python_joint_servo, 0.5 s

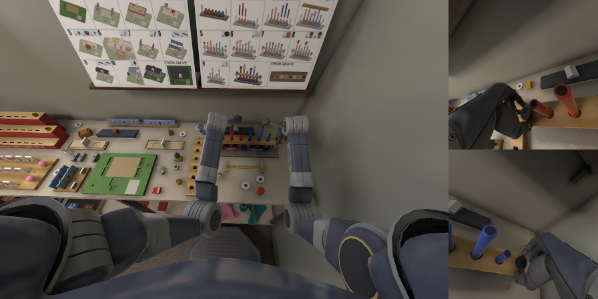R joints 11 26 -11 86 -7 -77 18, 574 -253 110, -1 0 -100, 95 -31 -1, 22, tips 15 21 124, 15 73 125, 6 43 74, -10 40 66, -22 39 59. L joints -51 38 44 77 -46 -73 32, 575 77 111, 0 0 -100, -91 -42 0, 17, tips 15 -25 124, 15 -70 125, 6 -43 74, -10 -40 66, -21 -39 59. Torso joints 650. Base. Camera 105 1 699, 56 2 -83, 3 -100 0
right.servo_j([0.200, 0.450, -0.200, 1.504, -0.113, -1.341, 0.317])
right.gripper.move(0.022)
right.move_thumb(0.015, 0.021, 0.124)
right.move_index(0.015, 0.073, 0.125)
right.move_middle(0.006, 0.043, 0.074)
right.move_ring(-0.010, 0.040, 0.066)
right.move_little(-0.022, 0.039, 0.059)
left.servo_j([-0.886, 0.663, 0.761, 1.343, -0.794, -1.275, 0.560])
left.gripper.move(0.017)
left.move_thumb(0.015, -0.025, 0.124)
left.move_index(0.015, -0.070, 0.125)
left.move_middle(0.006, -0.043, 0.074)
left.move_ring(-0.010, -0.040, 0.066)
left.move_little(-0.021, -0.039, 0.059)
torso.move(0.650)
base.move(0.000, 0.000, 0.000)

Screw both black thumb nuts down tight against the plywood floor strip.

right.servo_j([0.340, 0.479, -0.192, 1.460, 0.295, -1.320, -0.316])
right.move_thumb(0.014, 0.020, 0.124)
right.move_little(-0.021, 0.039, 0.059)
left.servo_j([-0.885, 0.663, 0.761, 1.343, -0.794, -1.274, 0.559])
left.gripper.move(0.015)
left.move_index(0.015, -0.065, 0.126)
base.move(0.000, 0.000, -0.001)
